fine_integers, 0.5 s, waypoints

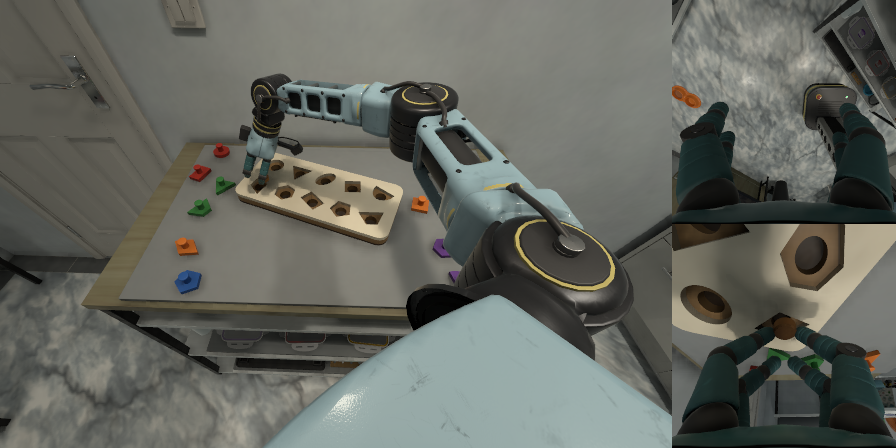R 644 -269 85, 25 27 -93, -71 70 1, 19, tips 18 -16 131, 19 19 131, -19 12 129, -19 -11 129. L 382 422 246, 0 0 -100, 0 -100 0, 112, tips 19 66 131, 19 -66 131, -19 -66 131, -19 66 131. Base. Head -43 51. Camera 110 -51 545, 46 -43 -78, -68 -73 0
64431,-26945,8492,-10738,25696,2204,1913,1829,-1648,13109,1857,1885,13070,-1857,1162,12892,-1857,-1109,12950,38240,42198,24598,-31413,0,25,11170,1856,6609,13105,1857,-6604,13106,-1857,-6603,13107,-1857,6614,13101,0,0,0,-7528,8919

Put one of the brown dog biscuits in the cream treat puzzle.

66082,-25735,8136,-10654,25615,2064,432,1829,-1173,13022,1857,1285,12970,-1857,1362,12992,-1857,-1165,12901,38161,42185,24629,-31420,-2,14,11170,1855,6609,13105,1857,-6604,13106,-1857,-6603,13107,-1857,6614,13101,9,21,5,-7526,8919
